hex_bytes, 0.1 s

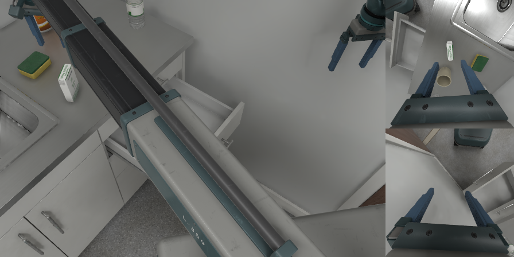R 443 621 658, 1 100 0, -99 1 -16, 80. L -373 621 724, 0 100 0, -100 0 7, 56. Camera 1755, 2 82 57, 100 -3 0

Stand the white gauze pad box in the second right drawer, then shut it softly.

8008028588008008000008018008588008008004CC
